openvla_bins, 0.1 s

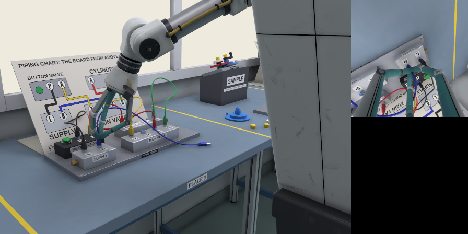R -202 51 880, -40 85 35, -90 -44 2, 0, tips 0 -1 196, 7 6 199, -7 5 199. Base. Camera 1187, 1 -96 -29

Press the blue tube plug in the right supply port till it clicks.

129 125 127 128 128 128 8 128 119 130 138 134 131 118 134 131 128 128 128
